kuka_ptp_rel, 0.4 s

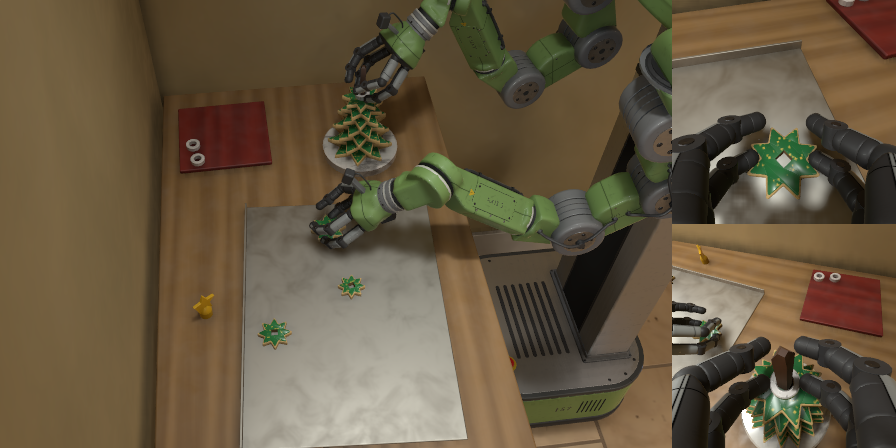R joints -11 -21 72 101 52 -128 132, 526 -91 1039, 73 23 -64, 31 -95 0, 18, tips 18 -18 146, 18 16 145, -18 21 146, -18 -20 146. L joints -3 -19 60 83 40 -89 102, 619 118 894, 72 -26 -64, -33 -94 0, 32, tips 18 25 145, 18 -23 145, -18 -30 146, -18 31 147. Torso joints 596. Base. Camera 720 1025 2013, -8 -62 -78, -99 12 1

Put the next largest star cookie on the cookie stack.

R: PTP_REL {A1 -0.12, A2 1.83, A3 0.25, A4 -0.29, A5 1.89, A6 -2.99, A7 2.18}
R: GRIP(34.7)
R: SET_thumb({thumb_x 0.0, thumb_y -3.6, thumb_z 0.2})
R: SET_index({index_x 0.0, index_y 3.5, index_z 0.2})
R: SET_middle({middle_x 0.0, middle_y 4.1, middle_z 0.1})
R: SET_ring({ring_x 0.0, ring_y -4.2, ring_z 0.1})
L: PTP_REL {A1 0.74, A2 1.79, A3 5.59, A4 -1.63, A5 6.75, A6 -8.64, A7 1.51}
L: GRIP(31.4)
L: SET_index({index_x 0.0, index_y 0.6, index_z 0.1})
L: SET_middle({middle_x 0.0, middle_y -0.1, middle_z 0.2})
